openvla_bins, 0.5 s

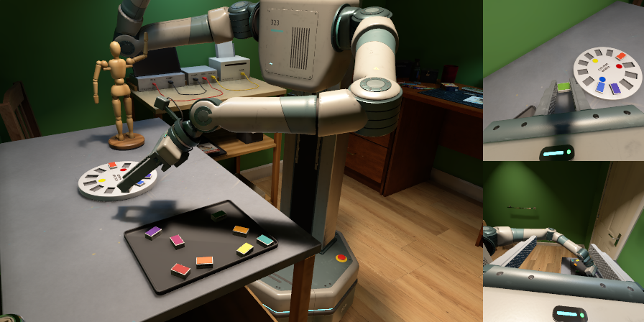R -113 -498 977, 53 55 -64, -84 30 -44, 128. L -269 48 867, -77 57 28, 2 -43 90, 31. Base. Camera 495, 1 -91 -42

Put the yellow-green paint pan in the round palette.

128 128 128 128 128 128 255 73 118 167 128 190 158 49 128 128 128
